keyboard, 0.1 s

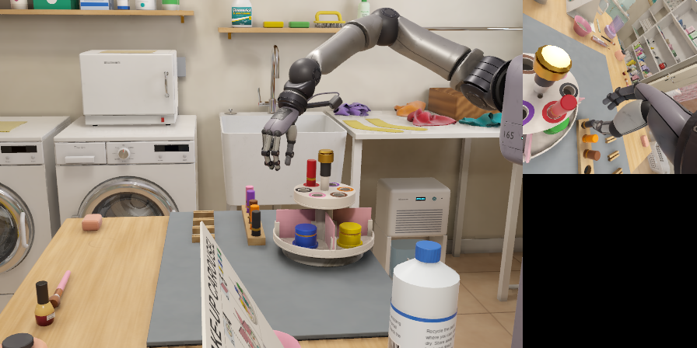R 43 292 1199, 1 100 0, -64 0 -76, 32, tips 12 17 105, 20 61 106, 5 62 106, -8 34 55. Base. Camera 486, 0 26 97, 100 -1 0

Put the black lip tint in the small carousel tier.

> a10 f15 w1
